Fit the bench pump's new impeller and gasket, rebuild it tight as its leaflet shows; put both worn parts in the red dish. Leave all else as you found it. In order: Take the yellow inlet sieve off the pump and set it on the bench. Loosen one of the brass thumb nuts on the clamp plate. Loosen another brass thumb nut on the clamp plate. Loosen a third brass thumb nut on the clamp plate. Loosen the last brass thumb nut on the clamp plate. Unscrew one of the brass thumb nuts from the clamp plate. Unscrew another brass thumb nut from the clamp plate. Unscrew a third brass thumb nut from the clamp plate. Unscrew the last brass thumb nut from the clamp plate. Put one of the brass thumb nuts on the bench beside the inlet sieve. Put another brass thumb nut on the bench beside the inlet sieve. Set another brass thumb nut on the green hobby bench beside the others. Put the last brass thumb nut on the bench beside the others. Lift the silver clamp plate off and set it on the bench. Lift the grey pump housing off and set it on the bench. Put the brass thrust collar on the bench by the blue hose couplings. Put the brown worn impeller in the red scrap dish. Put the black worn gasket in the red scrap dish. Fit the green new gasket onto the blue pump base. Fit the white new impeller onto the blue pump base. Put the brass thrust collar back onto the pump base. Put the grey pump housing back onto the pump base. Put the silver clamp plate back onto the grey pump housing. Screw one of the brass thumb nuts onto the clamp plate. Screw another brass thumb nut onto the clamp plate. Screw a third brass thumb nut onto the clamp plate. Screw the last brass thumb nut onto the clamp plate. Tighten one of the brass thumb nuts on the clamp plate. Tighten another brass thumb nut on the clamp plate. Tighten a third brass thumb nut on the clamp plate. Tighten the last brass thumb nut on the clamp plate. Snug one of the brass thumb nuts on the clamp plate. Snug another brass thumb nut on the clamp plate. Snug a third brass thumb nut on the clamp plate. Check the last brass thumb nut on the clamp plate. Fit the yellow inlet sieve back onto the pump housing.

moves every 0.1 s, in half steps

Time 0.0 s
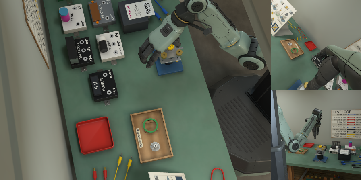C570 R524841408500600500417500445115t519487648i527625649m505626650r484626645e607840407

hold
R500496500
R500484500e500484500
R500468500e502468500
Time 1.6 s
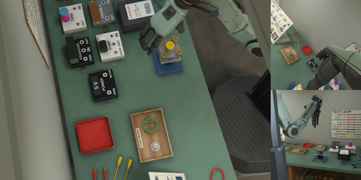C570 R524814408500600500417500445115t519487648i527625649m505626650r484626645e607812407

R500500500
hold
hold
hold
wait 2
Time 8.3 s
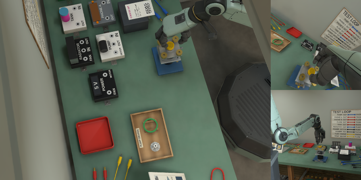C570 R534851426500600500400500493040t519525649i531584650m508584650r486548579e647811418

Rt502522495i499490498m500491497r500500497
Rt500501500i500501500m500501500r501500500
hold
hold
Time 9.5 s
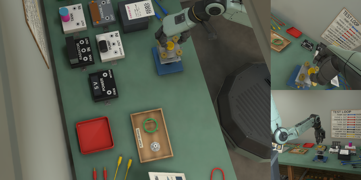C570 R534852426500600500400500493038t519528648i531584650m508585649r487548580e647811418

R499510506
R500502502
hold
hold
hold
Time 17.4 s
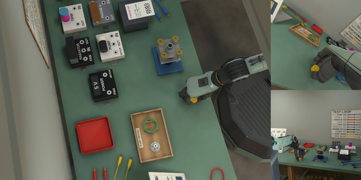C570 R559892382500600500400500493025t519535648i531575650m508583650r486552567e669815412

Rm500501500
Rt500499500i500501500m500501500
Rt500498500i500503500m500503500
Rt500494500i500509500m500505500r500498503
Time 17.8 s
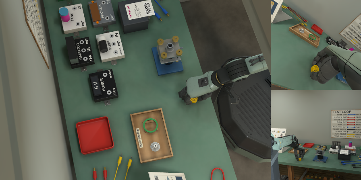C570 R559892382500600500400500493029t519533648i531577650m508585650r486552567e669815412

Rt500494500r501497507
Rm500502500r501497508
Ri499502500m500499500r501498508
Rm500498500r500499506
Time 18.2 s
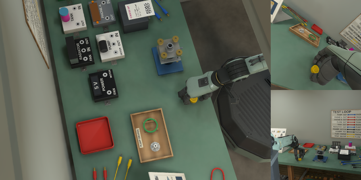C570 R559892382500600500400500493039t519528648i531585650m508587650r487548577e669815412

Rm500498500
Rm500498500
hold
R500494500
R500490502
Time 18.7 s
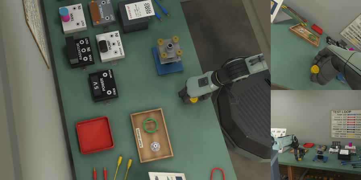C570 R559892382500600500400500493038t519528648i531585650m508585650r487548579e669815412

R500484502
R500480500
R500486498
hold
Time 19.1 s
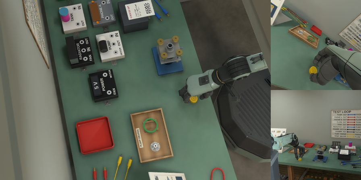C570 R559888382500600500400500493038t519528648i531585650m508585650r487548579e670815412

hold
hold
R497480506500506500500t501502500i500497500m500497500
R494460513500516500500i500499500m500499500
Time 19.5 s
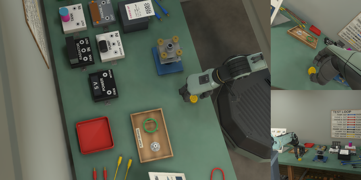C570 R558885383500600500400500497036t519529648i531583650m508583650r487548579e670815412

R491444527500528500500t501510498i500495499m500496499r500501498
R487434541500538500500t500501500i500498500m500498500r500500501
R482432552500544498500t500503500i500498500m500498500r500500501
R479432560502548498500t501509498i499495499m500494498r500500498
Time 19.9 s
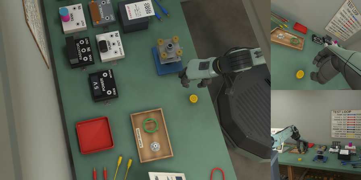C570 R555871393500600499404500527029t520533648i531581650m508581649r487548580e669815412

R476434566502548498500t500498500i500501500m500501500r500500501
R474436569502548498500t500505499i500497499m500497499r500500499
R473440571502548498500t499493502i501502501m500503502r500500502
R473442573502548500500m500501501
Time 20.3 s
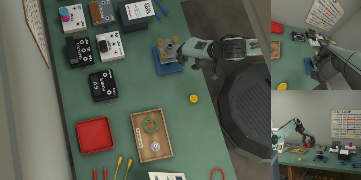C570 R550857408500600499420501560026t520535648i531579649m508580649r487548579e661814411

R473448575502548500500i500502501
R473454579502548498500
R470466583502550498500
R468482585502548498500
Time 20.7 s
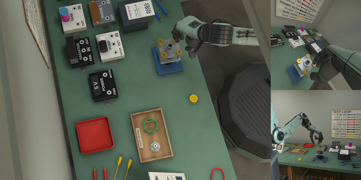C570 R544848426500600499447501585030t519531649i530581650m508581650r487548580e649812411

R473512571502544498500
R482538552502538498500
R491542529502524500500
R497532510502510500500
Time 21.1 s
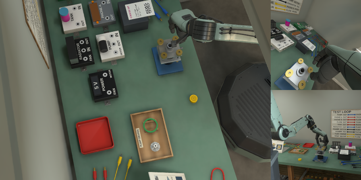C570 R540855436500600499469501595030t519531649i530581650m508581650r487548580e639809412

R502518502502504500500
hold
R500500500
hold
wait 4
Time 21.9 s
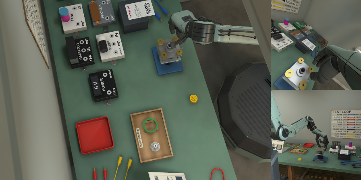C570 R540857436500600500470500595030t519531649i530581650m508581650r487548580e639809412

hold
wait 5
R494516499
R490532501
R494534501
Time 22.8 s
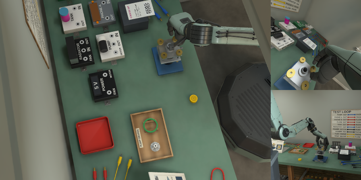C570 R539861436500600500470500595030t519531649i530581650m508581650r487548580e638808412

R498524500
R500512500
hold
hold
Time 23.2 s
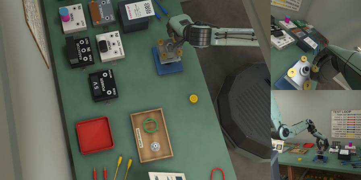C570 R539864436500600500470500595030t519531649i530581650m508581650r487548580e638808412

R500500500t500504500i500496500m500497500
Rt500506500i500495500m500495500
Ri500495500m500495500
Rt500505500i500495500m500499500
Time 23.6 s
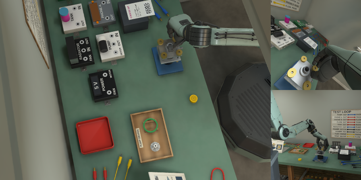C570 R539864436500600500470500595021t519537649i531576650m508577650r487548580e638808412

Rt500504500i500494500m500501500
Rt500504500i500499500
Rt500506498i499496498m500496498
Rt502520493i498488496m499489496r500500497
Rt504533486i497481493m499482493r500500496
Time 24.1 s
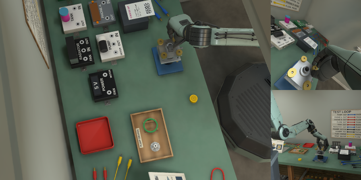C570 R539864436500600500470500595016t519541648i531574650m508577649r487548579e638808412

Rt504534485i497480493m499482493
Rt503526490i498486495m500486495r500500496
Rm500486494
Rt503530487i497486494m499484493r500500497
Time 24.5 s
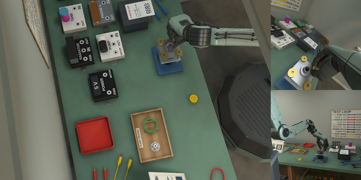C570 R539864436500600500470500595013t520542648i532571649m508576650r487549574e638808412

Rt502524490i497489495m499487494r500501497
Ri497489496r500501497
Rt503528488i497487495m500485493r500501497
R502498500500492500500t503527489m500485494r500501497
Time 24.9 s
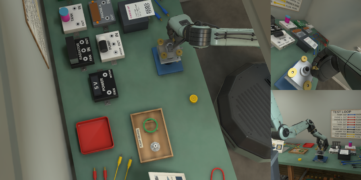C570 R539864436500600500469500595013t520542648i531571649m508576649r487550570e638808412

R502498500500476500500t503528489r500501497
R502498500500462500500t503531486i497484494m499483492r500501498
R500498500500456502500t501525490i498487496m500487495r500501498
R500500500498452502500t500524491i498487496m500488495r500501499
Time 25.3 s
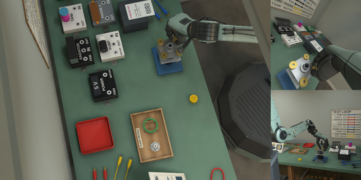C570 R539864436501600500447500584012t522542648i531572650m507575649r487551568e645811413

R498498500498450502500t499524491
R496500500500454502500t498527489i497484494m500488495
R496498498500460502500t496531487i496482493m500487494
R496498496500470502500t495534484i496480492m501487494
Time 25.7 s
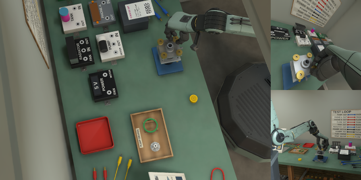C570 R540864437500600500420501560011t527543648i531573650m506572649r487551567e651812415

Rt494533484m501487493
R495498495500494500500t493533484
hold
hold
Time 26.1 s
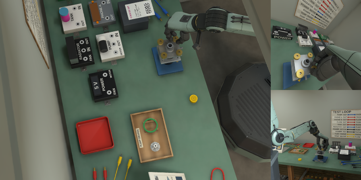C570 R540864437501600500417500556010t526543648i531573650m506572649r487551567e652813415

R498498498t495517494i498489497m501493497
R502498498t501500500i500499500m500499500
Rt500499500i500501500m500501500
R500500498
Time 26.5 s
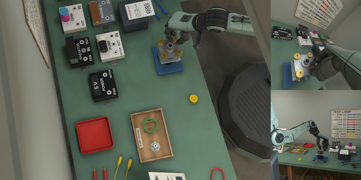C570 R540864437500600500417500556014t528541648i532576651m506573649r487551567e653813415

Rt499499499i499500499m500501499
Rt499499500m500501500
Rt498495500i500504499m500505500r500500501
Rt496491501i500506499m501509500r500498506
Rt495492501i499506500m502510500r500497508
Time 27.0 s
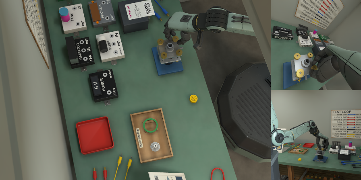C570 R540864437500600500417500556023t526537648i531579650m506579649r487551569e653813415

R500500500500504500500t495495501i499503501m502506501r500497508
R500496500500514500500i500500501m501500501r500499507
R500492500500528500500t497499500m500497500
R498488498500544500500m500497500
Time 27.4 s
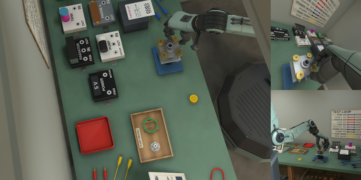C570 R540863437500600500424500565032t521532649i531582650m508583650r487548578e651812415

R498484498500556500500r500500501
R496482498500562498500r500500501
R496482500500564498500
R496482500500560498500
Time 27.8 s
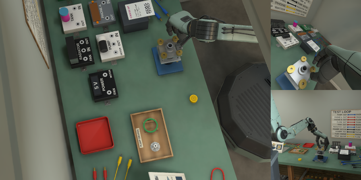C570 R539859436499600499461500592031t519531649i531582650m508581650r487548580e641810413

R498484498500554498500
R498488500502540498500
R498492500500526498500
R500494500500514498500
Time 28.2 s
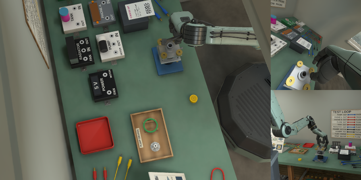C570 R539857436499600500491500600031t519531649i531582650m508581650r487548580e632806411

hold
hold
hold
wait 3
R500520500
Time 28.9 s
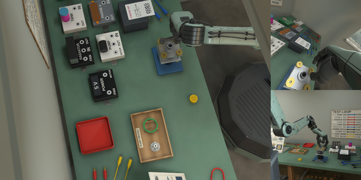C570 R539856436500600500493500600031t519531649i531582650m508581650r487548580e631805411

R500536500
R500536500
R500526500
R500514500
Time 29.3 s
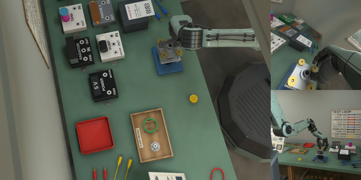C570 R538863436500600500493500600030t519532648i531582650m508581650r487548580e631805411

hold
hold
Rt502498501
Rt501500501i500496500m500498500
Rt501504500i500493499m500495500
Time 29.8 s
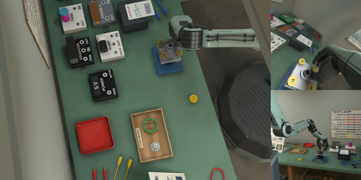C570 R539864436500600500493500600029t518532649i531580650m508580650r487548580e631805411

Rt501505500i500493500m500495500
Rt501506500i500494500m500495500
Ri500495500m500500499
Rt500504500i499498499m500501499
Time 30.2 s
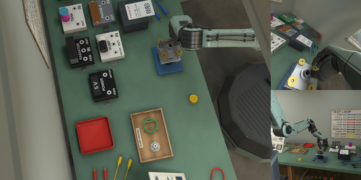C570 R539864436500600500493500600018t519538649i531573651m508578650r487548580e631805411

Rt500505500
Rt500505500
Rt501507498i499494499m500496499
Rt503521492i498486496m500488496r500500497
Rt504535483i497478492m499481492r500500496
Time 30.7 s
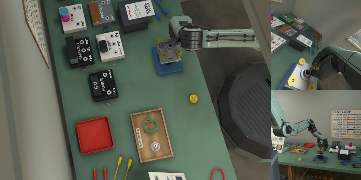C570 R538864436500600500493500600015t520542649i531573650m508578649r487548579e631805411

Rt503530487i497482493m499485494
Rt503526489i497484494m499487495r500500496
Rt503528488i497484494m500486494
Rt503526489m500487495r500500497
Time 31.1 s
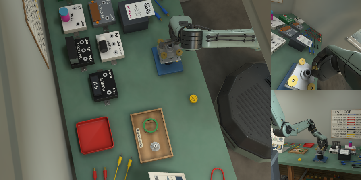C570 R538864436500600500493500600013t520542648i531572650m508577649r487548574e631805411

Ri497485494r500501497
R500500500500494500500r500501497
R500500500500470500500r500501497
R502498500500450500500r500501497
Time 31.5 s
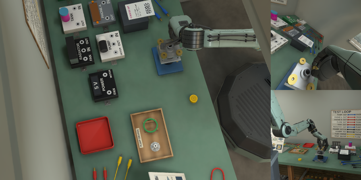C570 R538864436500600500483500599013t521542648i530573650m508576649r487549570e634807411

R502498500500464500500t502530487i498482493m500487494
Rt499527489i498483494m500490495r500501498
Rt498530487i497481493m500488495r500502499
Rt498534485i496480493m499486494
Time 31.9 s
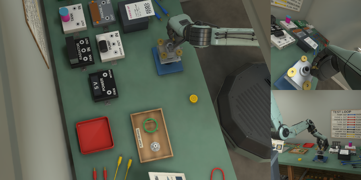C570 R539864436500600500468500595012t523542648i531572650m508575649r487551568e638808412

R500498500500494500500t500537482i496480492m499484493
R502498500500476500500t500537482
R504498500498460502500t500538482i497481492m500482492
R504498500500470502500t499537482
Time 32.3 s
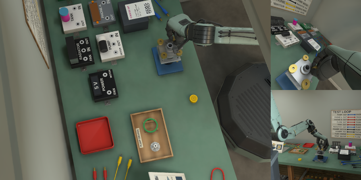C570 R538864436500600500453500588009t523544648i531569649m506575649r487552568e643810413

hold
R502498502500498500500
Rt496535483
R502498502500496500500
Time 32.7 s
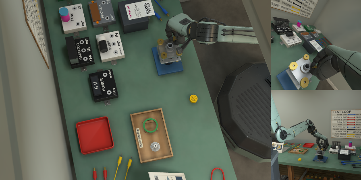C570 R539864436500600500449500586008t524545648i532569649m506575649r487552568e644811413

R502500500500482500500t495535483
R502500498498466500500
R502498498498454500500
R502500500500448500500t493535482m501481491
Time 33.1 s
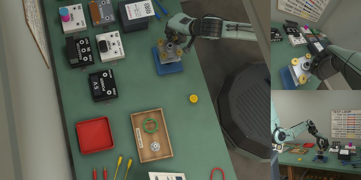C570 R539864436500600500431501572008t524545648i532568649m506576649r487552568e649812414

R502500500500446502500
R502500502500446502500i496485494
R502500504500446500500
R501500506498448500500i497490496m500477490
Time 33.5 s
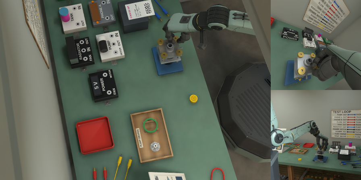C570 R540864435500600501408500538008t517544647i531564648m507578649r487552568e654813416

R499500506498454500500
R497500506500462500500
R497500506500476502500
hold
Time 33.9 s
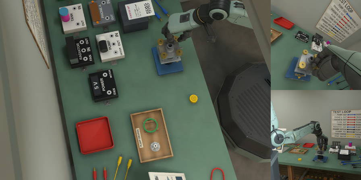C570 R540864435500600500401500511008t517544647i530564648m506578649r487552568e654813418

hold
hold
R498500502t500519493i499495498m501488496
R500500498t501500500i500499500m500499500
R500500498t500499500i500501500m499500500
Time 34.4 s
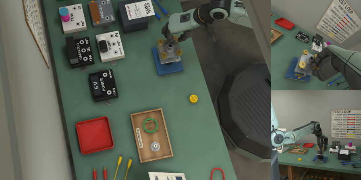C570 R540864435499600500401499511009t517543648i530565648m506579650r487552568e655813418

R500500498498500498500m500500499
Rt500500499i500502500m500500499
Ri500502500m500501500
Rt500495500i500507500m500504500r500500501
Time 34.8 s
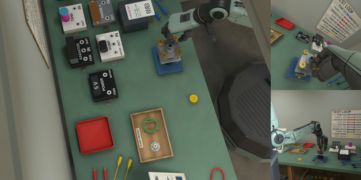C570 R540864435500600500401500511012t517542648i530565648m506580650r487552568e654813418

Rt501489501i501516501m501509500r500498505
Ri501520501m502510500r500499506
R498500500t502493501i501523502m502505500r500499506
Ri501523503m501499500r500499506
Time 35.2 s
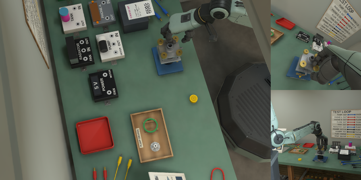C570 R541864435500600499401501510031t518531648i529572646m507590650r487551573e655813418

Ri501524504m501496500r500498505
Ri502524504r500498504
Ri502525505m500497500
Ri503526505
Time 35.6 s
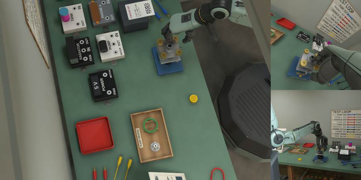C570 R541864435501600499400501510032t519530649i529575647m508588650r487548579e655813418

Ri503528505m500496500r500500501
Ri503528504m500495499
Ri503529504m500494499
Ri503520501
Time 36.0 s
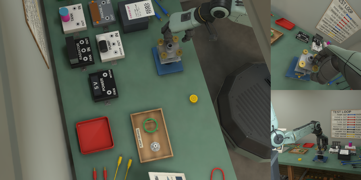C570 R540864436500600499401500510043t519530649i531600652m508584650r487548580e654813418

R498500498t500501500i500519497m500498500
R500484498i499515498m500499500
R498468500t501511498i499505499m500496499r500500498
R494462501t502525492i499494499m500487495r500500496
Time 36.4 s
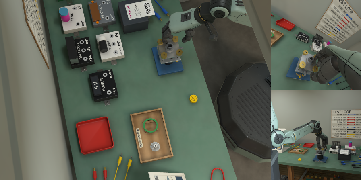C570 R541861435500600499401500510043t519533648i531607651m508582650r487548579e654813418

R496474502t504537486i499482499m499482493
R498486500t504532486i499481499m499484494r500500496
Rt498478507i501503500m500509504r500500503
Ri501506500r500500504
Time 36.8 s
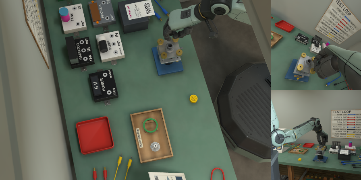C570 R540857435500600499401500510000t524567636i530589650m507566644r487548575e654813418

Ri501503500
Ri500493499
Ri500490500
Ri500489500
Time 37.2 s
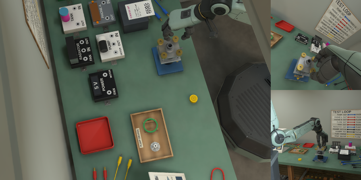C570 R540857435500600500401500510035t519532649i531591650m508581650r487548579e654813418

Rt501503499i500496500m500499500
Rt502518495i499495499m500492497r500500498
Rt500499500i500496500m501500500r500500501
Rm500502501r500500501
